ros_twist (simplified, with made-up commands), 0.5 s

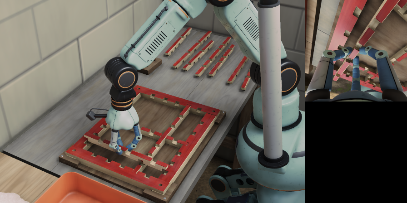R 288 399 66, -1 6 -100, 2 -100 -6, 18, tips 0 -19 146, 14 8 145, -14 8 145. Base. Camera -245 1161 889, 40 -71 -58, -87 -49 0

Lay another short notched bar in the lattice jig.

twist: {linear: {x: 0.001, y: -0.001, z: -0.023}, angular: {x: -0.05, y: 0.01, z: 0.03}}
gripper: {position: 0.003}
thumb: {thumb_x: 0.000, thumb_y: 0.000, thumb_z: 0.000}
index: {index_x: 0.000, index_y: 0.001, index_z: 0.002}
middle: {middle_x: 0.000, middle_y: 0.000, middle_z: 0.000}
cmd_vel: {linear: {x: 0.000, y: 0.000}, angular: {z: 0.000}}
